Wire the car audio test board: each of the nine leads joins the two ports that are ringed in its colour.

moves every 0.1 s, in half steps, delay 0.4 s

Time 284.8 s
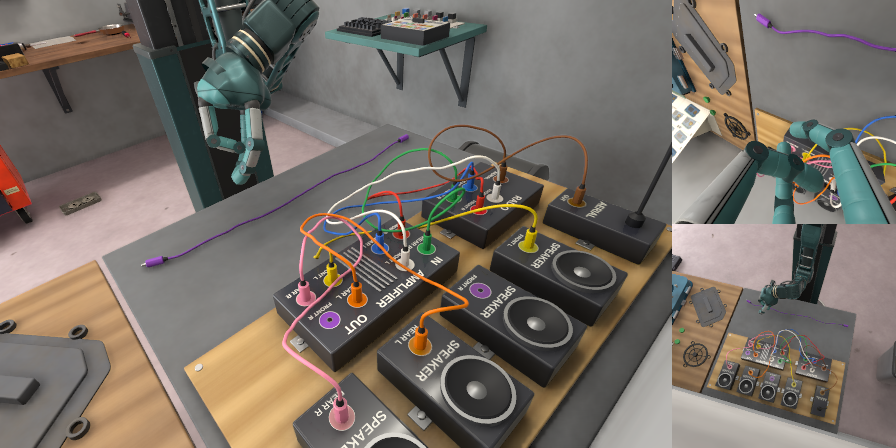C538 R449570370477587456590536524027t500530606i515509652m484509652e446559448

R461560495511508521500
R478542495507506514500
R489526498
R494514499502500503500
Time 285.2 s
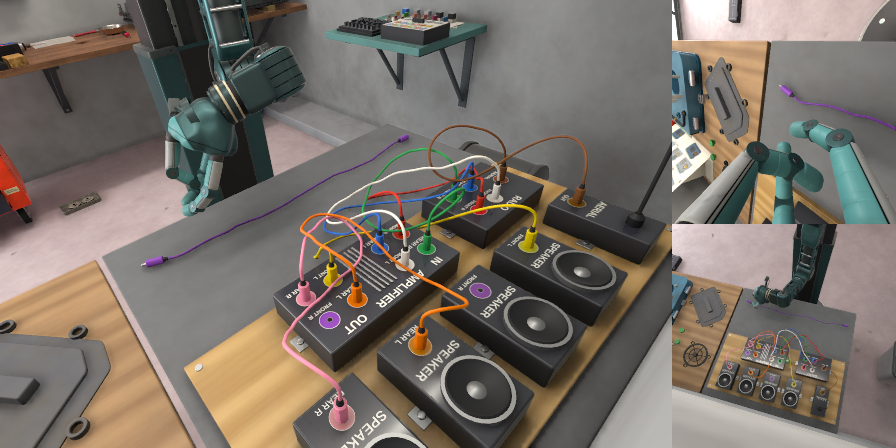C538 R428584372447581474578559523027t500530606i515509652m484509652e444559450

hold
hold
hold
R491510497
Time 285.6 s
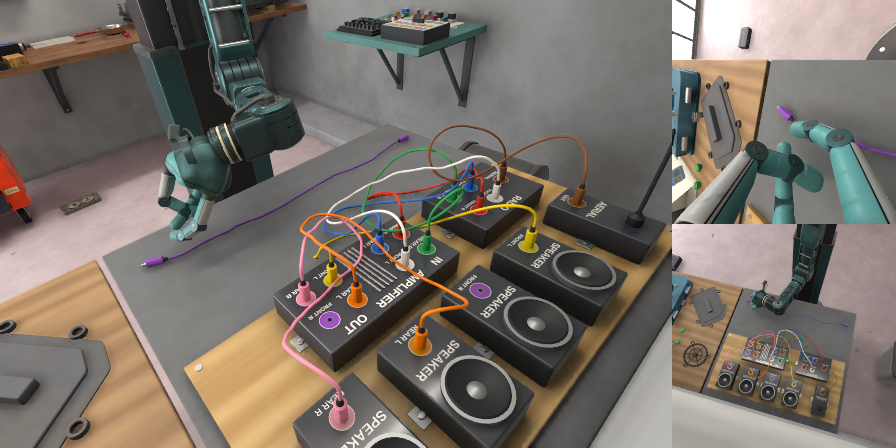C538 R423592372439577480573564523027t500530607i515509652m484509652e445559448

R480522494
R472526494
R474524493500498500500
R473528491
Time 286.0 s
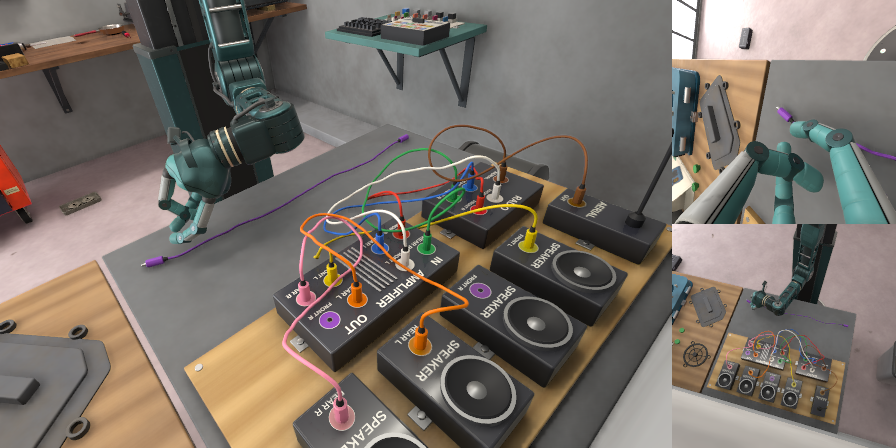C538 R423593371439577480573564524027t500530606i515509652m484509652e445559448

R476532492500498500500
R481528493
R487524494
R492518498
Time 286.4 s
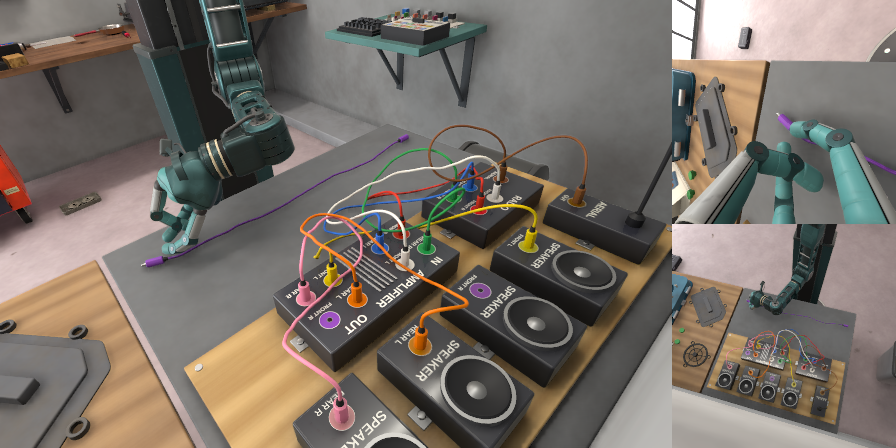C538 R417598370439577480573564525027t500530607i515509652m484509652e444559448

R497512499
R498508501i502501501m499501501
Ri503502502m498501502
Ri504503503m497502503
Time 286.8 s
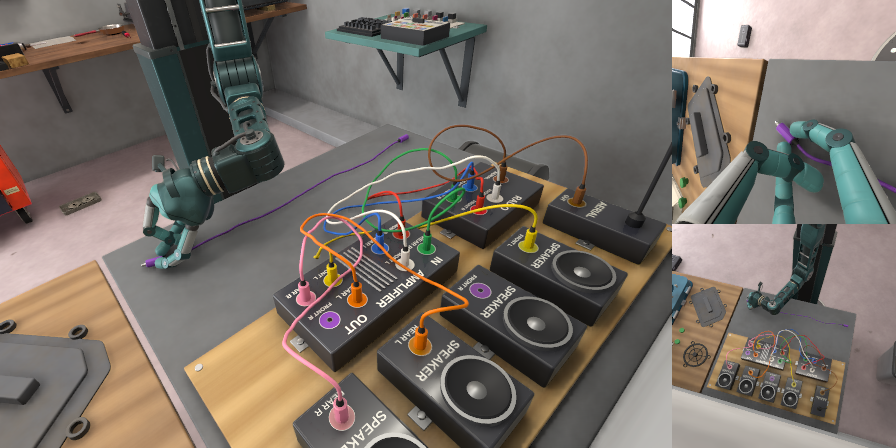C538 R414604369439577479572564525026t500530606i515509652m485509652e444559447

Ri506503503m496503504
Ri507504504m494503504
Ri508505504m492504504
R498510501i488493495m512493495
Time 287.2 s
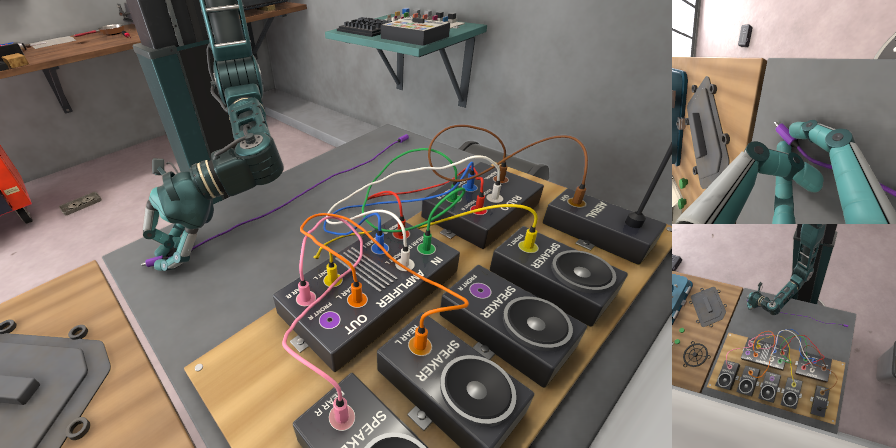C538 R413604369439576479572565525025t500530607i514508652m486508652e444559447

Ri483490490m517490490
Ri485491490m515491490
Ri487493492m513493492
Ri487493492
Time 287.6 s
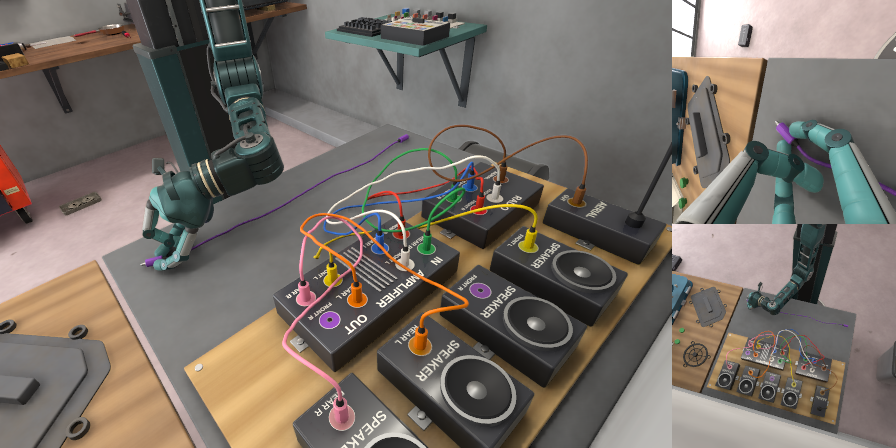C538 R414604368439576479572565525025t500530606i514508652m486508653e444559447

Rm513493493
Rt500499498i487493493m513493493
hold
hold
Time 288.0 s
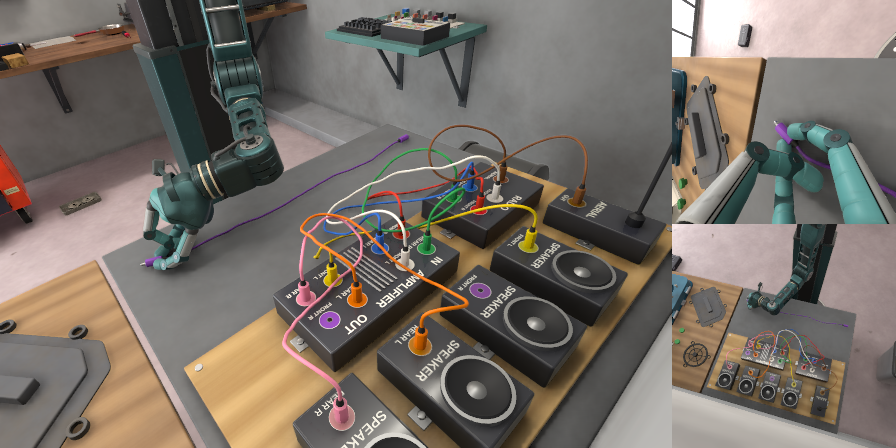C538 R413605368439576479572565525021t500530607i512507651m489507651e444559447

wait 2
R499486498498500494500
R503464493498500487500
R514434481495502477500
R525414469492502469500
R538402456489502462500t500501502
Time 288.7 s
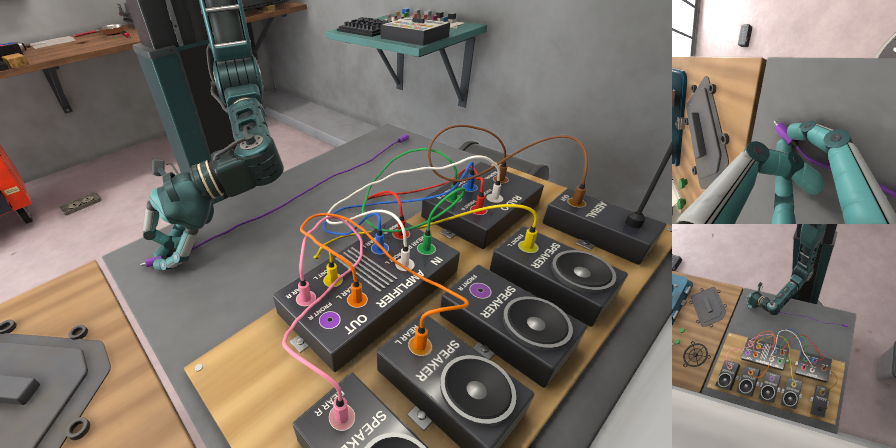C538 R414605368439577479573564525021t500529605i512507651m489507651e444559448

R548402445489502457500t500500499
R555408438488502456500
R561416436489502454500
R571426434491502453500
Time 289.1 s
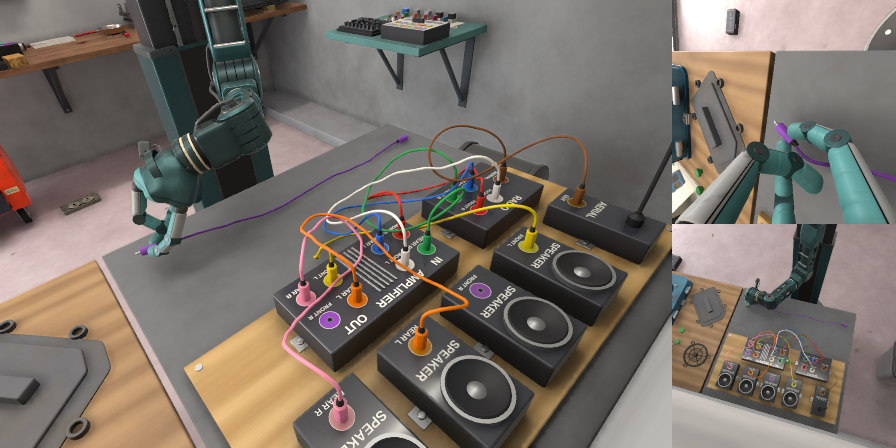C538 R418590364455586476584550521021t500529605i512507651m488507652e444559443

R578438432493502452500t500500501
R586454431495502448500
R595468433498502446500
R600488437503504446500
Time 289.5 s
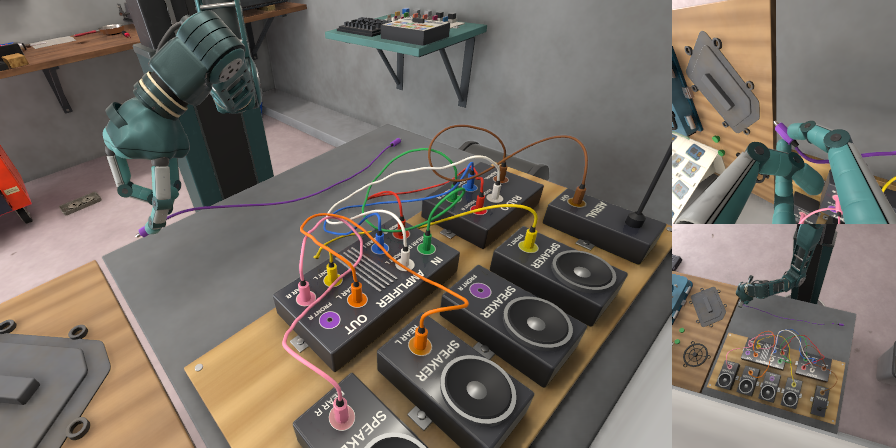C538 R431571350484594468596522517021t500529604i512507651m488507652e447554425

R603506442507506445500
R601524450514506445500
R597540458519506445500
R586558467521508445500
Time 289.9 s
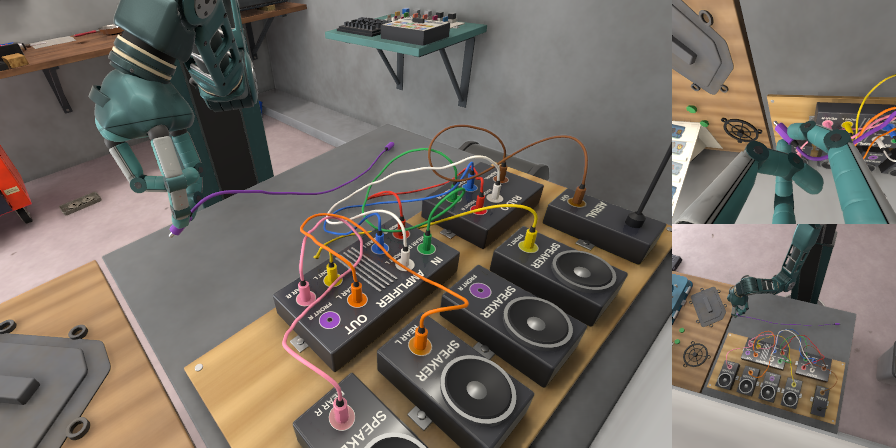C538 R448563337515593466598490515021t500529605i512507651m488507652e449548411

R576568477524506449500
R558572486523504454500
R536568493517504465500
R517554496512504478500
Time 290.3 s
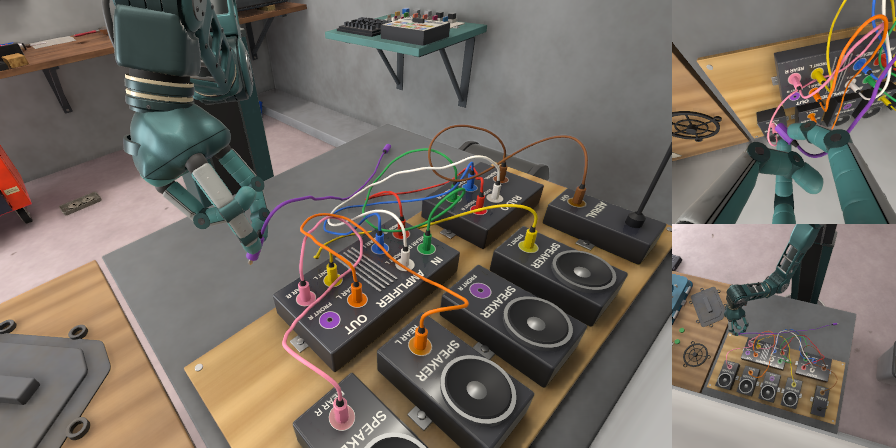C538 R471566327549583473587452508021t500529605i512507651m488507652e450541401

R506538501508502487500
R501522502
R500510500501502497500
R500504500
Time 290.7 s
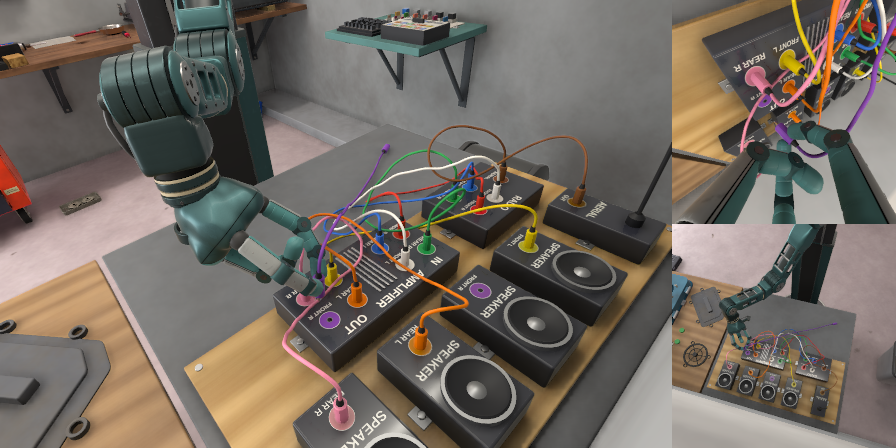C538 R485581323574565484565425495021t500529605i512507651m488507652e447537397

hold
hold
hold
Ri489493496m511494496
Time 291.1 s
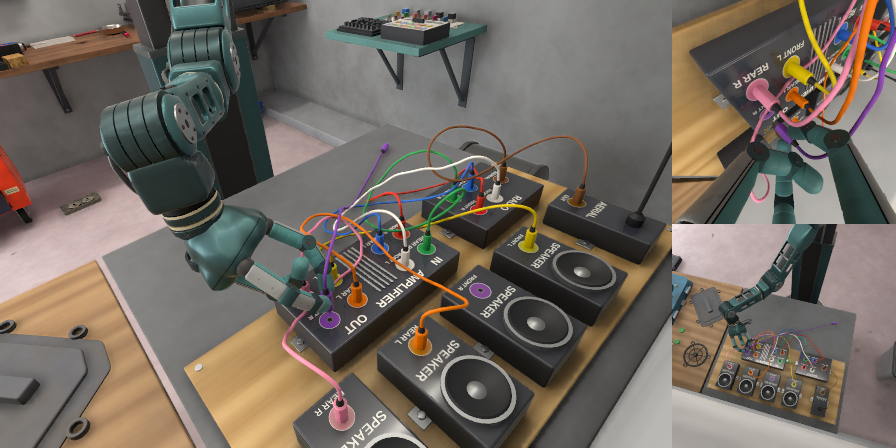C538 R486585323577562485562422492021t500529605i512507651m488507652e447537397

Ri484491489m516490489
hold
Rt500500501i484491489m517490488
Rt500501502
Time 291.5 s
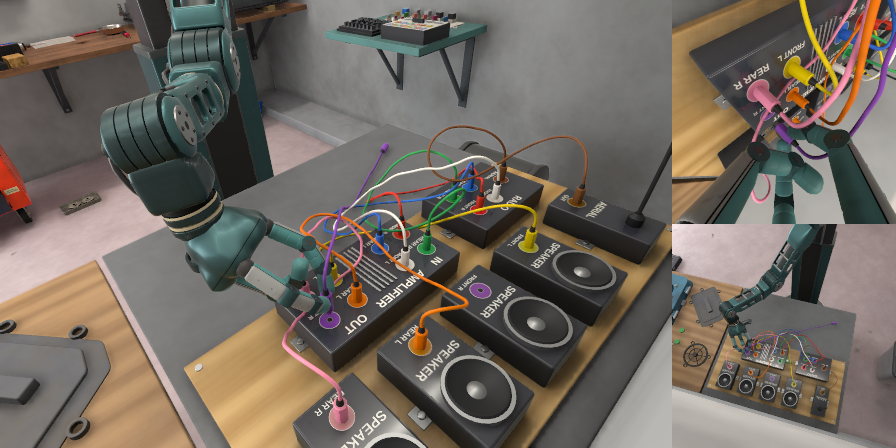C538 R485585323577562484562422492021t500529605i512507651m488507652e447537397

hold
hold
hold
hold
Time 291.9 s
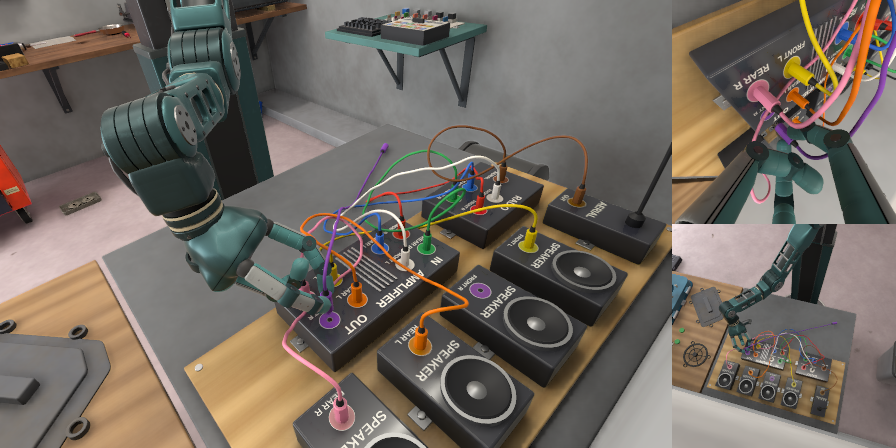C538 R485585323577562484562422492020t500529605i512507651m489507652e447537397

R501508502501498497500
R501516502
R500518500501498497500
R500514500
R500512500
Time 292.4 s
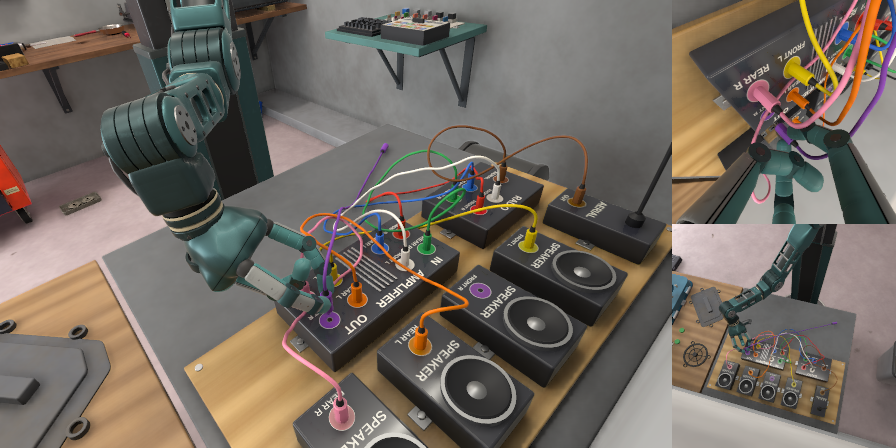C538 R486585323577562485562422492021t500530607i512507651m489507652e447537397

R499510503
hold
hold
hold
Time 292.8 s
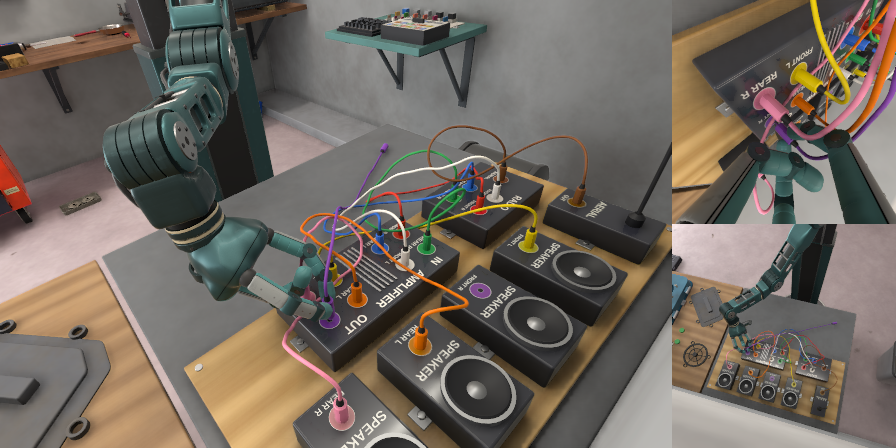C538 R486589324578561486560421492021t500530607i512507651m489507652e446537396

R502504499
hold
hold
R501506502
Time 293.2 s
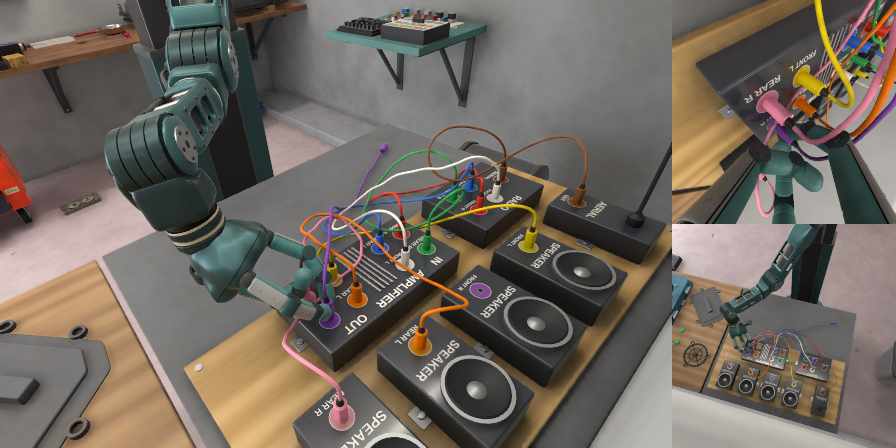C538 R485589324578561486560420493021t500530607i512507651m488507651e446537396

R501512502
R501518502
R501524502
R502526503
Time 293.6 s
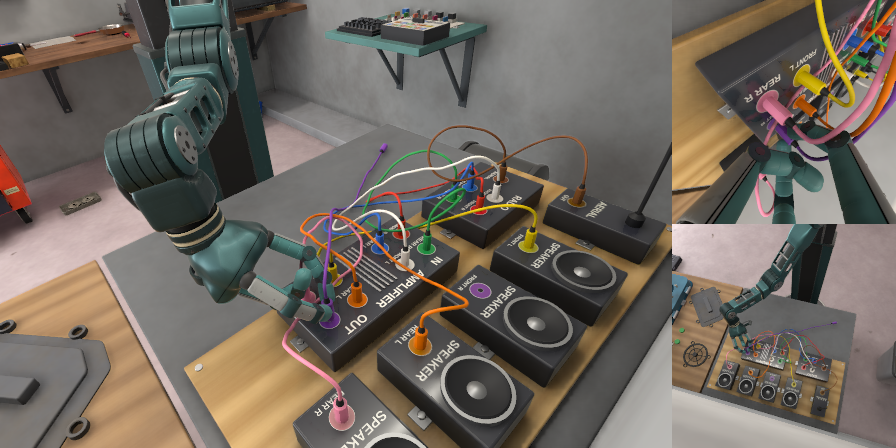C538 R486589324578560486560420493021t500530607i512507651m489507651e446537396

hold
hold
hold
R501516502
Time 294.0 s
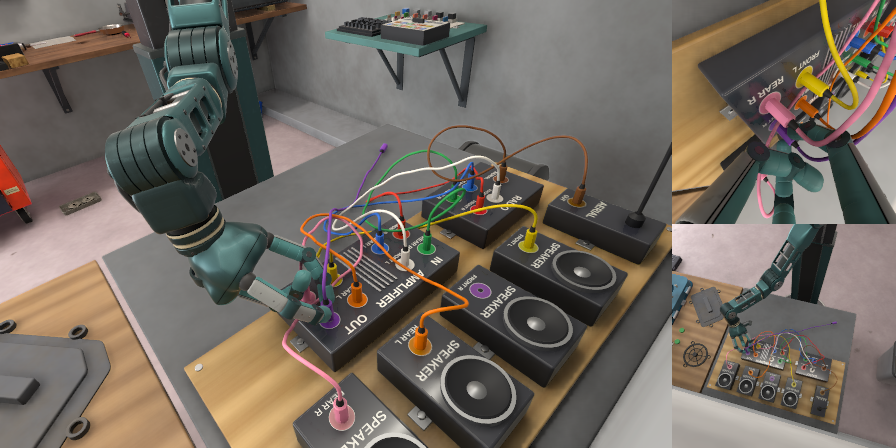C538 R485591324579560485560420493021t500530607i512507650m489507651e446537396

R503518501
R501520502
hold
R501514502
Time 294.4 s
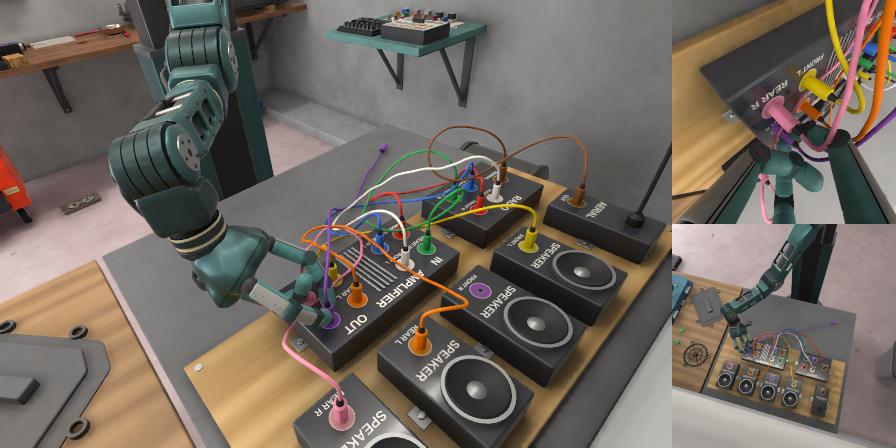C538 R485591324579560485560420493021t500530607i512507650m489507651e446537396

R501506502
hold
hold
R501506502
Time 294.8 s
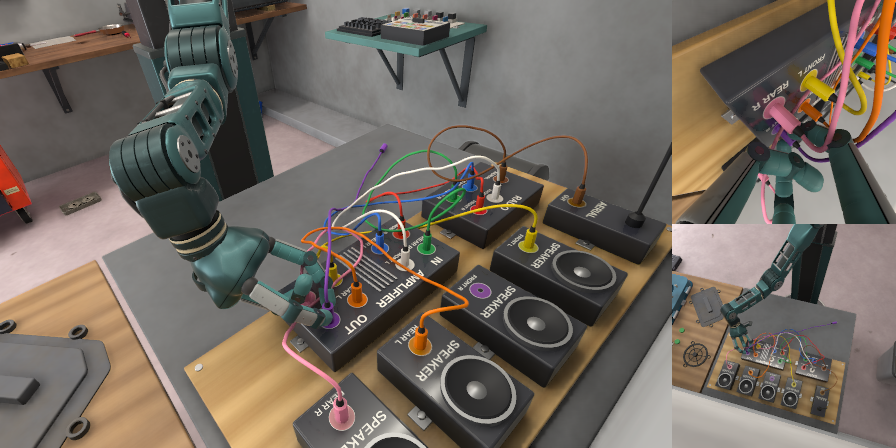C538 R485591324579560485560420493021t500530607i512507650m489506651e446537396

hold
Rt500499497i501501498m499501498
Rt500499498i508505499m492505499
hold
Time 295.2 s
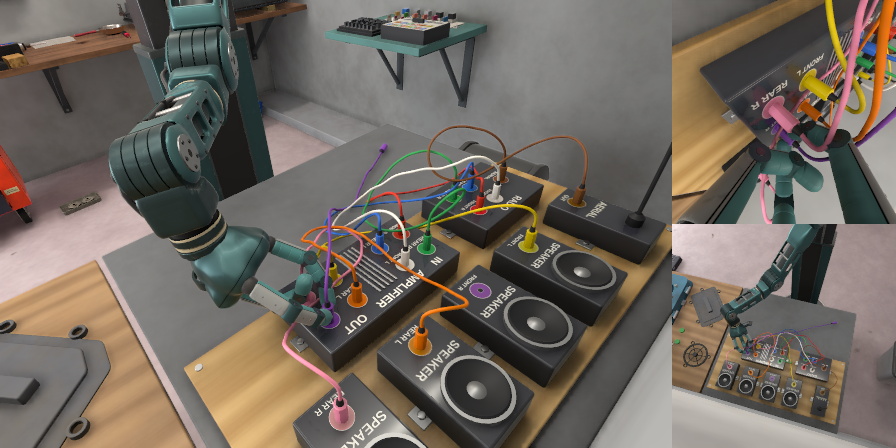C538 R485591324578560486560420493021t500530607i512507650m489506651e446537396

Rt500500501i508505500m491505499
Ri501501502m498501502
Rt500500502i497498503m502499503
Ri495497502m505497502
Rt500500501i496498501
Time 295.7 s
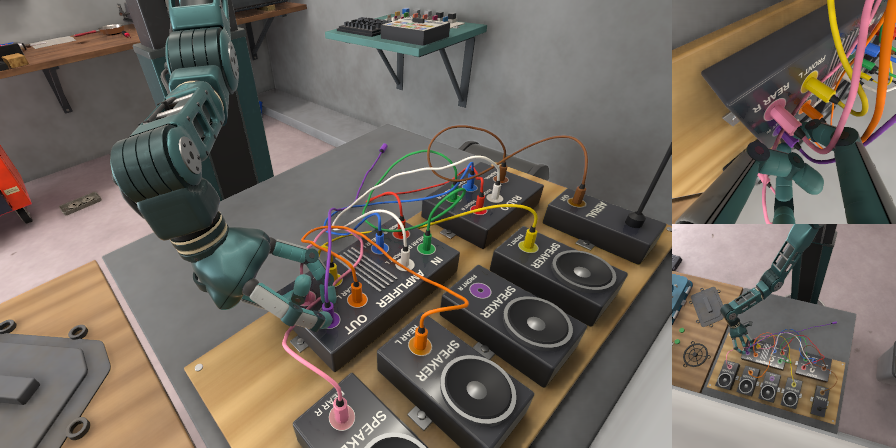C538 R486592324578561486560421492031t500529605i518511649m482510650e446537396

hold
hold
R485492503
R466476503499500503500m500500501
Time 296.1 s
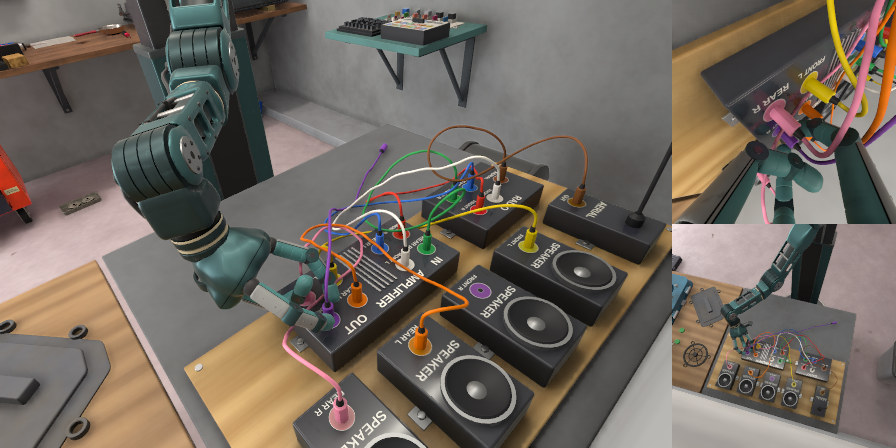C538 R486592324578561486560421492029t500529607i517510652m483510652e446537396

R439442495502500513500
R425412487506504520500
R450404490509516506500
R496418498510530486500
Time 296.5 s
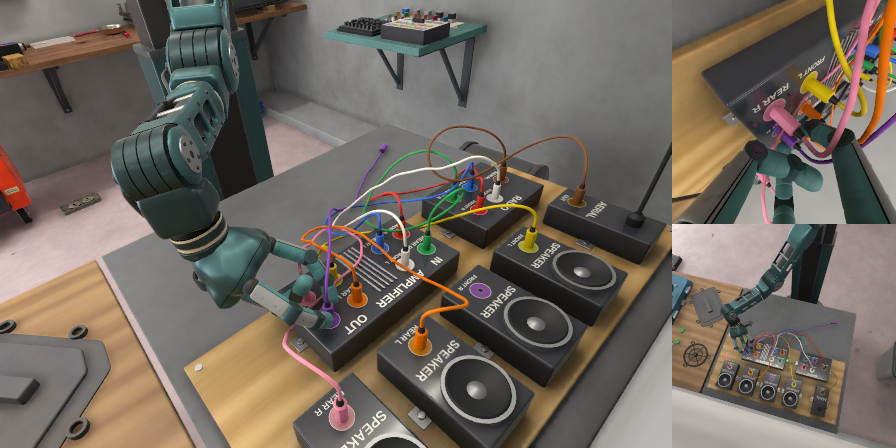C538 R484591324578561486561421492027t500529607i516509652m484509652e445538397

R545446511514540474500
R579470522520542468500
R600488535524540467500
R606496545527538468500
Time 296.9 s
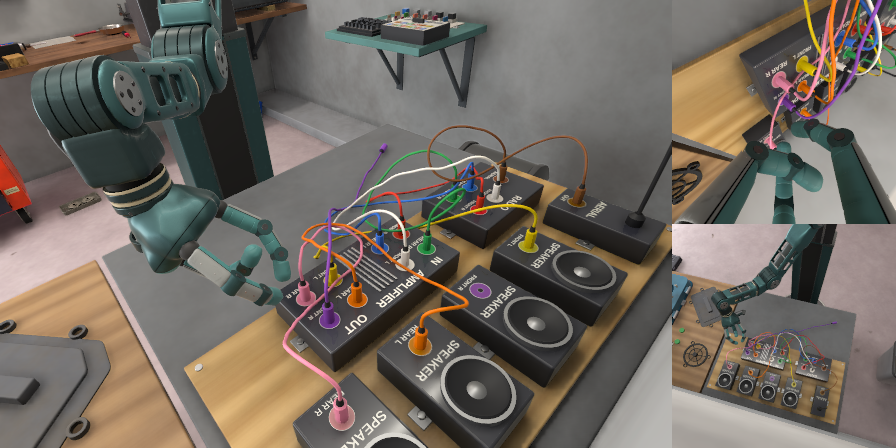C538 R472574322573566482564425484027t500529607i516509652m484509653e442536395

R605500558531536470500
R600498568535532473500
R590496579538530475500
R583494589540528476500
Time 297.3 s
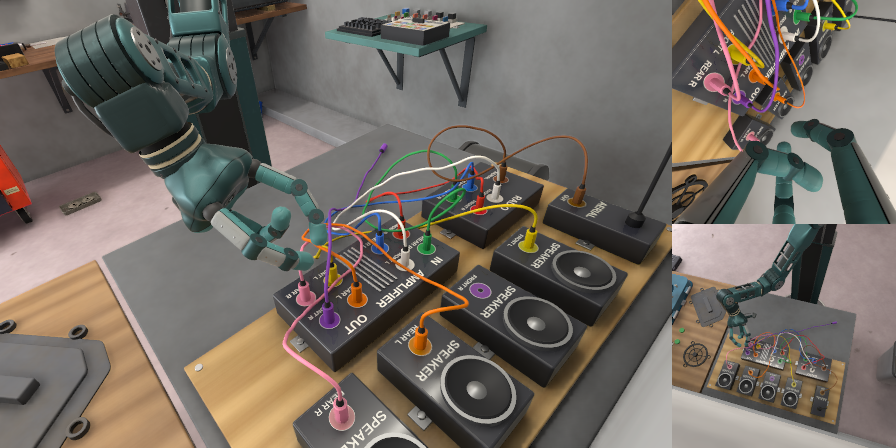C538 R489567328578554468538419456027t500529607i516509652m484509653e447542403

R572492599543526481500
R561492604545522485500
R549490607547520488500
R537490612548520490500
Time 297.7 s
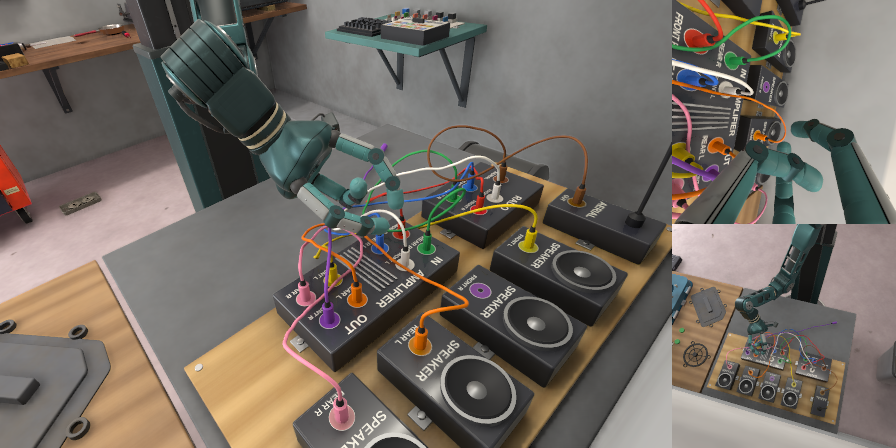C538 R510567343579548462510429430027t500529607i516509652m484509653e452549415

R525490618552518495500
R514492620552514499500
R504494619553512504500
R494500619555510507500
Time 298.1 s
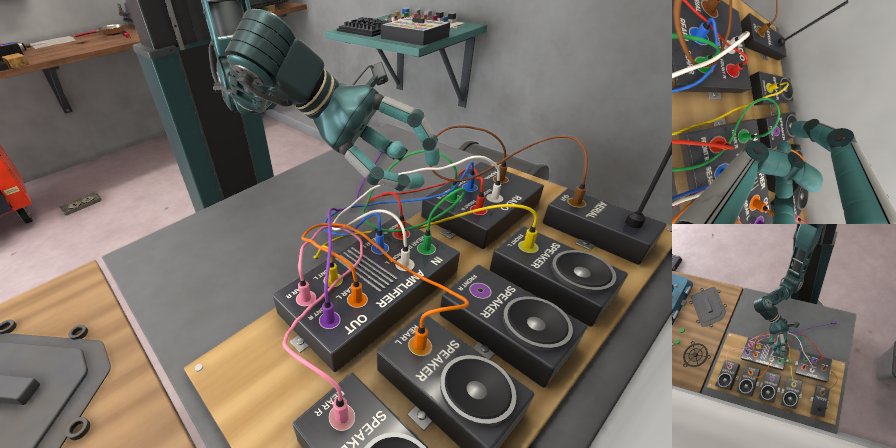C538 R522564366577553465490455411027t500529607i516509652m484509653e453554427

R486506617556508513500
R479514614554506517500
R475524607554504520500
R473532604553500523500
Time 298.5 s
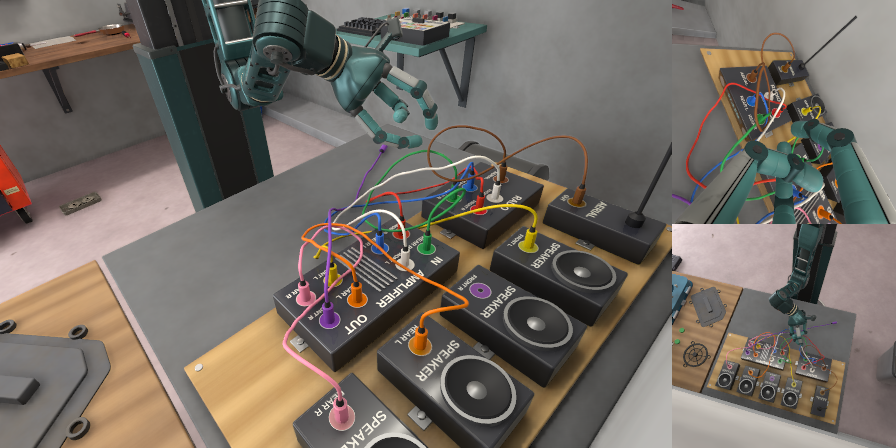C538 R525563392574564479479491403027t500529607i516509652m484509653e451558438

R471542598553498525500
R472552592552496528500
R474562584550494529500
R477568577547492529500
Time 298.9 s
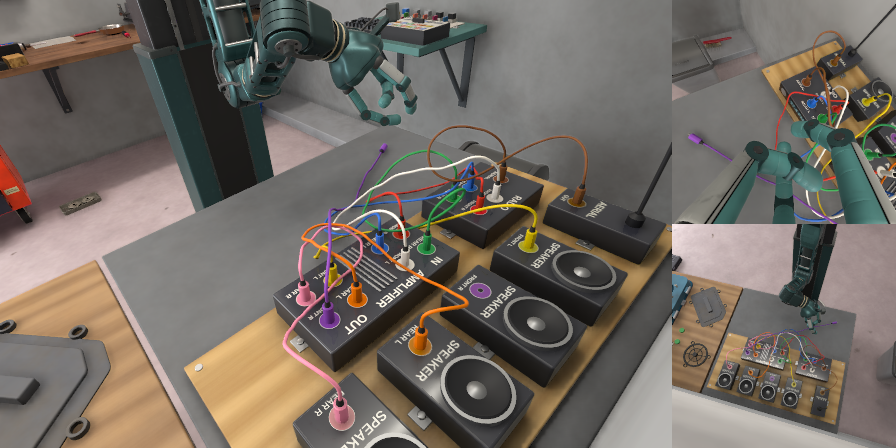C538 R520566414565576500474522406027t500529607i516509652m484509653e447559446

R485568560539492527500
R495564544531494522500
R500550526522496515500
R503534515513496508500
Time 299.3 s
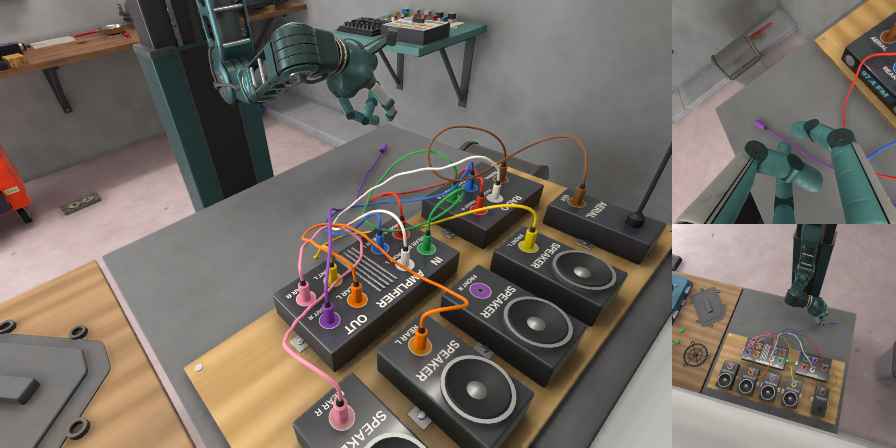C538 R513579437546581536468553421027t500529607i516509652m484509653e442559453

R502518506508498504500
R501508502
hold
R500500500
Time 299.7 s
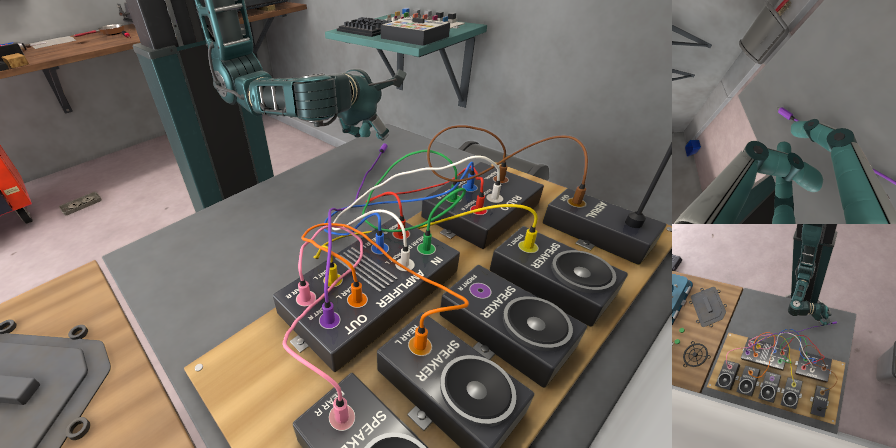C538 R512591446533577554463563432027t500529607i516509652m484509653e443559453

hold
hold
R507510507500494500500
R516520513500490500500
